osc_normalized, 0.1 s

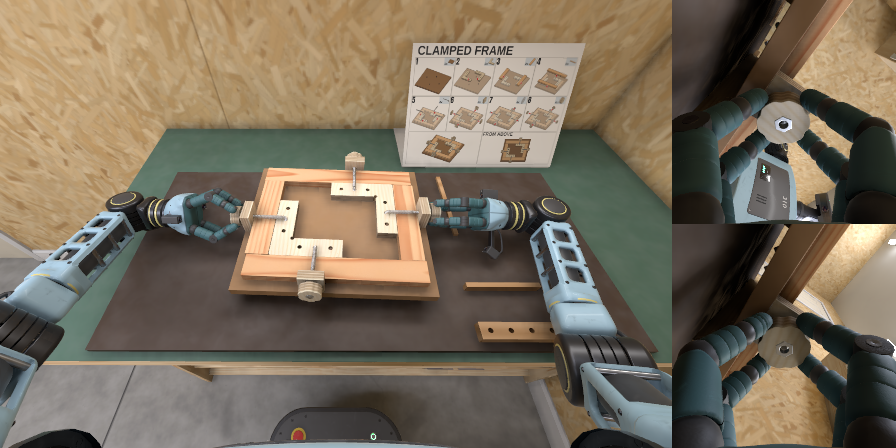R 504 -212 83, 4 100 0, -57 2 82, 17, tips 19 -16 131, 19 17 131, -19 18 131, -19 -18 131. L 498 211 83, -5 -100 0, 57 -2 82, 23, tips 18 19 131, 19 -20 131, -19 -19 131, -19 18 131. Base. Head 0 52. Camera 129 0 529, 61 0 -79, 0 -100 0

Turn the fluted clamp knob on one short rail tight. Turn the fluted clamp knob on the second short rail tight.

[0.000, 0.000, 0.000, 0.000, 0.000, 0.000, 0.98, 0.000, 0.000, 0.000, 0.000, 0.000, 0.000, 0.000, 0.000, 0.000, 0.000, 0.000, 0.000, 0.000, 0.000, 0.000, 0.000, 0.000, 0.000, 0.92, 0.000, 0.000, 0.000, 0.000, 0.000, 0.000, 0.000, 0.000, 0.000, 0.000, 0.000, 0.000, 0.000, 0.000, 0.000, 0.000, 0.000]
